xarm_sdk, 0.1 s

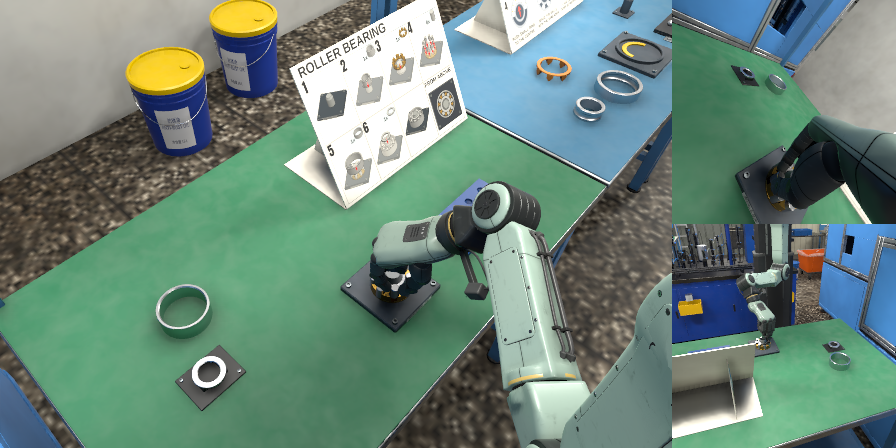R 439 -127 59, 7 -5 -100, 84 54 3, 2, tips 20 41 148, 21 70 150, 8 54 76, -14 52 67. Camera 108 288 818, 50 -43 -76, -64 -77 1
arm.set_servo_cartesian([439.0, -127.1, 58.8, 178.1, 4.3, 122.5])
arm.set_gripper_position(17)
arm.move_thumb(20.0, 40.6, 148.3)
arm.move_index(21.5, 70.0, 150.1)
arm.move_middle(8.0, 53.9, 75.5)
arm.move_ring(-13.8, 52.2, 67.0)

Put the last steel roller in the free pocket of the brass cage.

arm.set_servo_cartesian([439.3, -127.2, 58.2, 178.1, 4.3, 122.5])
arm.set_gripper_position(23)
arm.move_thumb(20.4, 40.4, 148.2)
arm.move_index(21.7, 70.6, 149.9)
arm.move_middle(8.0, 53.9, 75.8)
arm.move_ring(-13.8, 52.3, 67.0)
